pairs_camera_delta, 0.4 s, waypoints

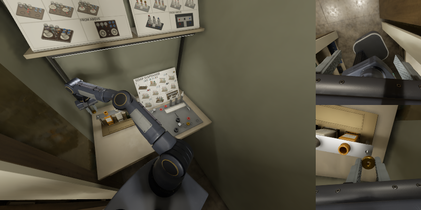R -453 44 741, -1 67 74, -76 48 -44, 26. L -411 419 148, 0 66 75, -19 -74 65, 110. Base. Head -45 48. Camera 779, 0 -66 -75

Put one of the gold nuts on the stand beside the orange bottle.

R: position x=+2 y=+3 z=+4 grip=-26 | L: position x=+0 y=+0 z=+0 | base forward=+0 left=+0 turn_left=+0.0
